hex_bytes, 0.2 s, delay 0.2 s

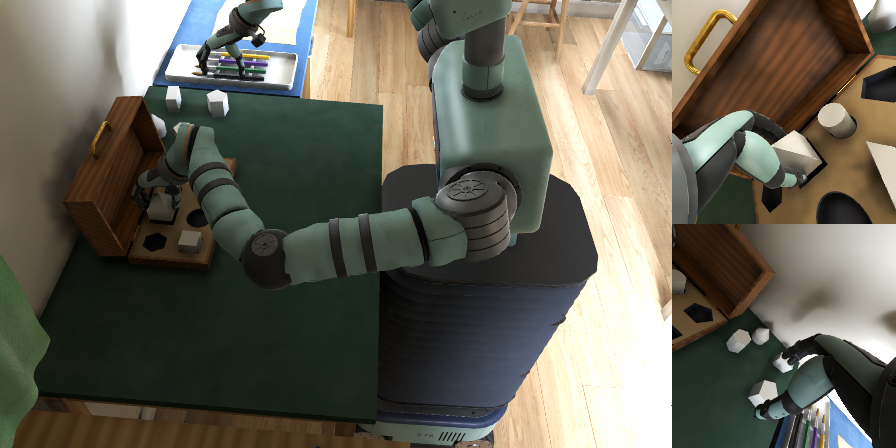R -218 762 1091, 0 100 0, -100 0 5, 70, tips 13 -2 104, 17 81 105, 4 80 105. L -314 862 773, 0 100 0, 100 0 -8, 41, tips 12 -11 104, 17 -65 105, 3 -65 105. Base. Camera 1728, 4 76 65, 100 -5 0

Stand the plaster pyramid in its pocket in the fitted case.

80080080080080080022D8008008008008008008008008007F9804800800800800AC6800800800800800800800800800800800800
